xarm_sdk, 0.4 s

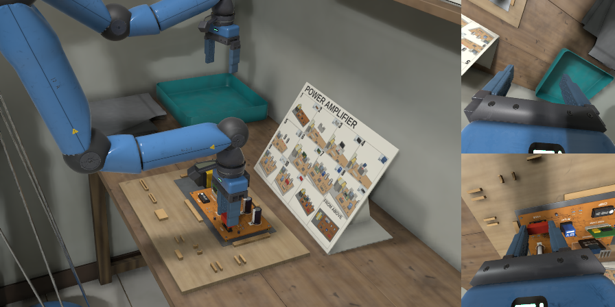R 500 -251 64, 0 0 -100, -1 100 0, 42. L 680 187 276, 0 0 -100, -29 96 0, 94. Base. Camera -13 -1243 870, 40 77 -49, 90 -44 4
right.set_servo_cartesian([500.1, -251.0, 64.4, -179.9, -0.2, -179.7])
right.set_gripper_position(376)
left.set_servo_cartesian([679.9, 187.2, 276.1, -179.9, 0.0, -162.9])
left.set_gripper_position(850)
base.move(0.0, 0.0, 0.0)

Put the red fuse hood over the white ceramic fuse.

right.set_servo_cartesian([499.9, -251.0, 55.4, -180.0, -0.3, -179.6])
right.set_gripper_position(270)
left.set_servo_cartesian([680.1, 187.4, 276.2, -179.9, 0.0, -162.9])
